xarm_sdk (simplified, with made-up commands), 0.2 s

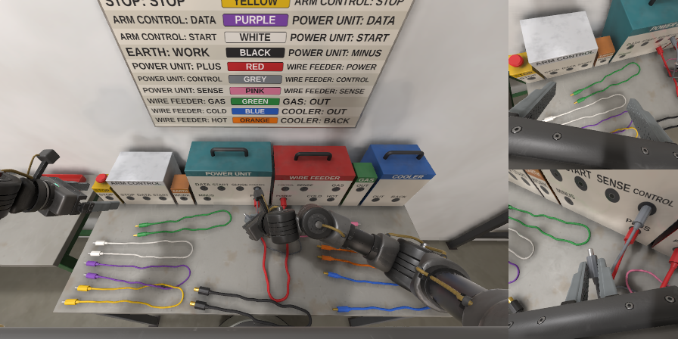R 456 12 139, 46 40 -79, 66 -75 1, 15. L 440 416 315, 50 -28 -82, -48 -88 0, 110. Base. Head 0 51. Camera 126 0 819, 62 0 -78, 0 -100 0
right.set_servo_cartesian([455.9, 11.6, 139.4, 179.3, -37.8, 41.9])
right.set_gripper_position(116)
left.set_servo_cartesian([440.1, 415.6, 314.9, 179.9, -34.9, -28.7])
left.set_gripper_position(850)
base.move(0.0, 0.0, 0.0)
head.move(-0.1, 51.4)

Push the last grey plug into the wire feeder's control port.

right.set_servo_cartesian([463.5, -18.0, 144.9, 179.3, -37.8, 32.4])
right.set_gripper_position(2)
left.set_servo_cartesian([440.1, 415.7, 314.8, 179.9, -34.9, -28.7])
head.move(-0.1, 51.3)
